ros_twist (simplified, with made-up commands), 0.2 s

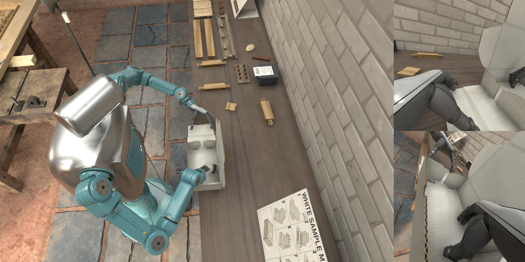R 444 -49 857, 1 1 -100, 70 72 1, 65, tips 15 6 124, 21 87 125, 4 85 125. L 439 237 872, -1 -77 -64, -100 0 1, 96, tips 15 12 123, 21 -106 124, 1 -101 126. Base. Camera 443 -566 2058, -2 55 -83, 100 -5 -6

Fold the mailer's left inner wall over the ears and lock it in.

right_twist: {linear: {x: 0.001, y: 0.001, z: -0.005}, angular: {x: 0.00, y: 0.00, z: 0.00}}
right_gripper: {position: 0.064}
right_thumb: {thumb_x: 0.000, thumb_y: 0.000, thumb_z: 0.000}
right_index: {index_x: 0.000, index_y: 0.000, index_z: 0.000}
right_middle: {middle_x: 0.000, middle_y: 0.000, middle_z: 0.000}
left_twist: {linear: {x: -0.173, y: 0.077, z: 0.019}, angular: {x: -0.32, y: 0.00, z: -0.22}}
left_gripper: {position: 0.096}
left_thumb: {thumb_x: 0.000, thumb_y: 0.000, thumb_z: 0.000}
left_index: {index_x: 0.000, index_y: 0.000, index_z: 0.000}
left_middle: {middle_x: 0.009, middle_y: -0.013, middle_z: -0.001}
cmd_vel: {linear: {x: 0.000, y: 0.000}, angular: {z: 0.00}}
